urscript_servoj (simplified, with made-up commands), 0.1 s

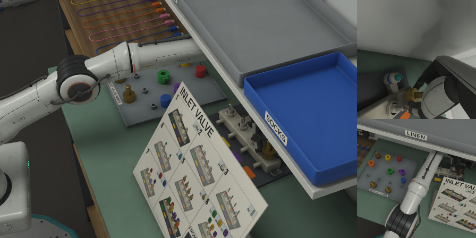R joints 0 58 32 -70 90 11, 839 -162 66, -26 -34 -90, 76 -65 3, 17, tips 20 39 177, 22 90 178, 9 64 89, -14 61 79, -31 59 72. Torso joints 320. Base. Camera 407 -1131 1130, 14 72 -68, 98 -22 -3
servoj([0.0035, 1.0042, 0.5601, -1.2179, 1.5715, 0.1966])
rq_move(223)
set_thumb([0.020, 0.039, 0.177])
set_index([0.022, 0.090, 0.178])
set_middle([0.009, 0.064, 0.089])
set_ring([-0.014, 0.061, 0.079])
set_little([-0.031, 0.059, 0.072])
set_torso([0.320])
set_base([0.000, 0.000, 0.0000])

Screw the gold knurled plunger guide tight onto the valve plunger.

servoj([-0.0022, 0.9318, 0.6992, -1.1967, 1.4465, 0.1857])
rq_move(221)
set_thumb([0.020, 0.038, 0.176])
set_index([0.022, 0.091, 0.178])
set_little([-0.030, 0.059, 0.073])
